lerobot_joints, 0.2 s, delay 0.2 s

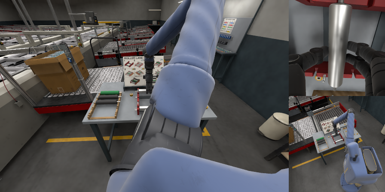R joints 17 129 -64 109 -40 24 -18, 267 -889 103, 0 2 -100, -33 94 1, 33, tips 0 -27 175, 15 29 177, -15 29 177. Torso joints 673. Base. Head -74 37. Camera 75 -94 653, 22 -77 -60, -96 -28 0
{"j1.pos": 17.2, "j2.pos": 128.9, "j3.pos": -64.4, "j4.pos": 108.7, "j5.pos": -39.5, "j6.pos": 23.7, "j7.pos": -17.7, "grip.pos": 22, "thumb_x.pos": 0.0, "thumb_y.pos": -27.0, "thumb_z.pos": 174.8, "index_x.pos": 15.2, "index_y.pos": 28.6, "index_z.pos": 177.4, "middle_x.pos": -15.2, "middle_y.pos": 28.6, "middle_z.pos": 177.3, "t1.pos": 672.8, "forward.pos": 0.0, "left.pos": 0.0, "turn_left.pos": 0.0, "pan.pos": -73.8, "tilt.pos": 36.7}

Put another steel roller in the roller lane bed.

{"j1.pos": 17.1, "j2.pos": 128.7, "j3.pos": -64.7, "j4.pos": 108.6, "j5.pos": -39.3, "j6.pos": 23.0, "j7.pos": -17.7, "grip.pos": 12, "thumb_x.pos": 0.0, "thumb_y.pos": -1.8, "thumb_z.pos": 164.7, "index_x.pos": 15.2, "index_y.pos": 5.1, "index_z.pos": 169.4, "middle_x.pos": -15.2, "middle_y.pos": 6.1, "middle_z.pos": 169.4, "t1.pos": 672.9, "forward.pos": 0.0, "left.pos": 0.0, "turn_left.pos": 0.0, "pan.pos": -73.8, "tilt.pos": 36.7}
